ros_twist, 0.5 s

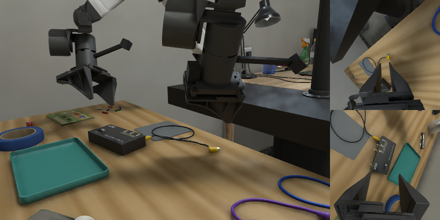R 462 -292 105, 20 49 -85, 82 40 42, 75. L 310 -4 94, -18 -43 -89, 48 75 -46, 22. Camera 686 341 243, -53 -81 -26, -83 56 -4

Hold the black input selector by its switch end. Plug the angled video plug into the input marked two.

right_twist: {linear: {x: 0.046, y: 0.014, z: -0.057}, angular: {x: -0.01, y: 0.59, z: -0.33}}
right_gripper: {position: 0.075}
left_twist: {linear: {x: 0.013, y: -0.022, z: -0.057}, angular: {x: 0.36, y: 0.21, z: 0.14}}
left_gripper: {position: 0.022}
